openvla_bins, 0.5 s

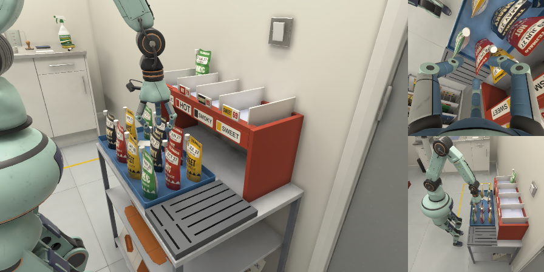R -145 -32 810, 0 89 46, 82 -27 51, 52, tips 0 -34 146, 29 17 147, -29 17 147. Base. Camera 571, 2 -90 -44

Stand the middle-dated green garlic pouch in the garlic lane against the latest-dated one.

107 170 122 125 128 131 93 128 128 128 128 128 128 128 128 128 128 128 128
